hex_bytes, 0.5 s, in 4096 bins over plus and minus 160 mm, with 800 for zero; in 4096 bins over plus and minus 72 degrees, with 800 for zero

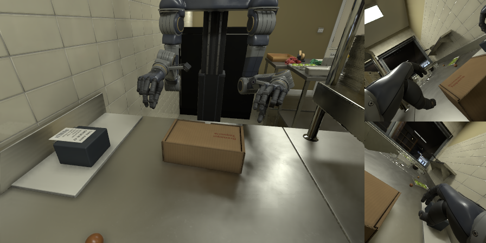R -109 250 608, -14 86 -49, -23 -51 -83, 22, tips 15 29 124, 24 66 125, 7 66 124, -10 40 66, -21 39 59. L 245 253 540, -43 67 -61, 39 75 54, 72, tips 16 -3 124, 24 -90 125, 7 -90 125, -9 -41 66, -21 -39 59. Base. Camera 404, 0 46 89, 100 0 0

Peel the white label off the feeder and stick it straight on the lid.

22D95D8BA7387EF818B967FF7E38107FF80E80D7FC81280E8028028107F980180F8008008008008008003EA800800800800800800800800800800800800800800800800800800
